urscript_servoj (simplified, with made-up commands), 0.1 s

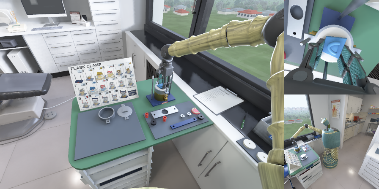R joints 122 28 38 86 -55 -62 107, 853 -226 132, 0 0 -100, 95 31 0, 45. Torso joints 544. Base. Head -5 40. Camera 135 -8 657, 76 -7 -64, -9 -100 0
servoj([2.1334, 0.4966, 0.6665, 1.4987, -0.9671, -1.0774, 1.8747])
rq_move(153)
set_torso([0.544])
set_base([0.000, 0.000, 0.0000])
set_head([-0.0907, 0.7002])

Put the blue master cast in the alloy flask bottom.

servoj([2.1320, 0.4954, 0.6669, 1.4972, -0.9663, -1.0771, 1.8744])
rq_move(127)
set_head([-0.0927, 0.6997])
